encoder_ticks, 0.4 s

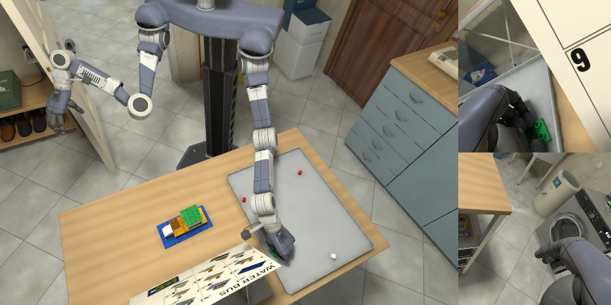R joints -8 64 64 103 -28 -108 -67, 470 -400 1041, 0 0 -100, 100 0 0, 96, tips 15 -12 123, 21 106 124, 4 106 125, -13 107 122, -28 104 102. L joints 35 48 -26 51 -10 -71 52, 603 505 866, 0 1 -100, -45 -89 -1, 8, tips 17 -31 106, 18 -63 107, 7 -43 71, -10 -40 63, -21 -39 57. Torso joints 619. Base. Camera 912 404 1845, -55 -18 -82, -36 93 4
1955,2776,2781,3219,1727,816,1287,96,15,-12,123,21,106,124,4,106,125,-13,107,122,-28,104,102,2448,2595,1748,2627,1939,1241,2639,8,17,-31,106,18,-63,107,7,-43,71,-10,-40,63,-21,-39,57,619,0,0,2048

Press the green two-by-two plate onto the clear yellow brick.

1956,2776,2781,3220,1727,815,1286,96,15,-12,123,21,106,124,4,106,125,-13,107,122,-28,104,102,2448,2600,1755,2702,1945,1166,2612,0,17,-34,105,18,-60,106,7,-43,67,-10,-41,59,-21,-40,54,619,0,0,2048
